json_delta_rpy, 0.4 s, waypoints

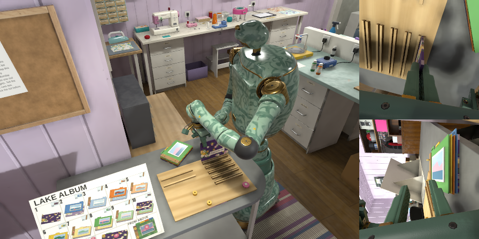R 408 77 83, 89 44 -10, 3 -28 -96, 32. L 383 228 134, -16 6 -98, 24 -97 -10, 4. Base. Camera 566 1094 936, -7 -81 -59, -99 13 -7

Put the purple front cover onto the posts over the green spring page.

{"right": {"position": {"x": -1.7, "y": -23.4, "z": 22.1}, "rotation": {"roll": -13.1, "pitch": -15.9, "yaw": 0.3}}, "left": {"position": {"x": 5.7, "y": 3.2, "z": 35.8}, "rotation": {"roll": -7.8, "pitch": -2.1, "yaw": 4.3}, "grip": 0.00}, "base": {"forward": 0.1, "left": -0.1, "turn_left": 0.0}}
